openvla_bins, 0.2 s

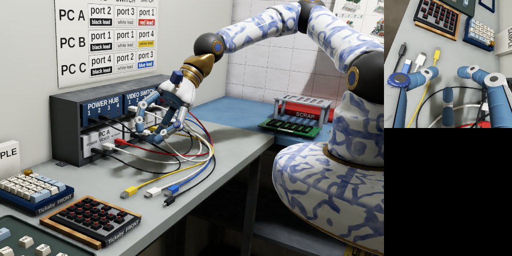R -92 14 858, -53 81 -24, -73 -29 62, 36, tips 0 -26 147, 22 13 146, -23 13 147. Base. Camera 383, 6 -95 -29

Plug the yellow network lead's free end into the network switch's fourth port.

120 149 115 148 79 130 64 128 128 128 128 128 128 128 128 128 128 128 128
